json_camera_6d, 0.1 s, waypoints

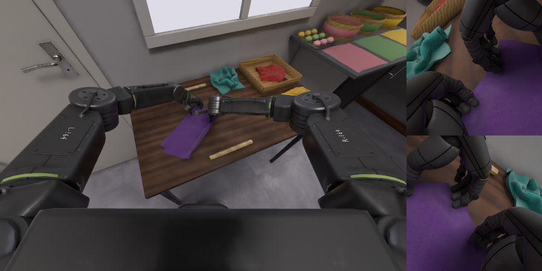R 39 -104 726, 0 52 85, 0 -85 52, 52, tips 13 7 104, 18 71 106, 3 72 105, -11 72 102, -23 73 92. L -41 -138 749, 0 53 85, -76 55 -34, 52, tips 13 -7 104, 18 -72 105, 3 -72 105, -10 -72 102, -23 -74 91. Base. Head 0 58. Camera 1336, 0 -53 -85
{"right": {"position": [0.039, -0.104, 0.726], "rotation": [-1.000, -0.001, -0.004, -0.001, -0.851, 0.525], "gripper": 0.052, "thumb": [0.013, 0.007, 0.104], "index": [0.018, 0.071, 0.106], "middle": [0.003, 0.072, 0.105], "ring": [-0.011, 0.072, 0.102], "little": [-0.023, 0.073, 0.092]}, "left": {"position": [-0.041, -0.138, 0.749], "rotation": [0.649, 0.647, -0.400, -0.761, 0.550, -0.344], "gripper": 0.052, "thumb": [0.013, -0.007, 0.104], "index": [0.018, -0.072, 0.105], "middle": [0.003, -0.072, 0.105], "ring": [-0.010, -0.072, 0.102], "little": [-0.023, -0.074, 0.091]}, "base": [0.000, 0.000, 0.000], "head": [0.002, 1.011]}

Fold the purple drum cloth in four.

{"right": {"position": [0.039, -0.103, 0.728], "rotation": [-1.000, 0.014, -0.002, -0.013, -0.850, 0.527], "gripper": 0.052, "thumb": [0.013, 0.007, 0.105], "index": [0.018, 0.072, 0.106], "middle": [0.003, 0.072, 0.105], "ring": [-0.011, 0.072, 0.102], "little": [-0.023, 0.073, 0.092]}, "left": {"position": [-0.041, -0.135, 0.753], "rotation": [0.649, 0.647, -0.400, -0.761, 0.549, -0.345], "gripper": 0.052, "thumb": [0.012, -0.007, 0.105], "index": [0.018, -0.072, 0.105], "middle": [0.003, -0.072, 0.105], "ring": [-0.010, -0.072, 0.102], "little": [-0.023, -0.073, 0.091]}, "base": [0.000, 0.000, -0.001], "head": [0.003, 1.010]}
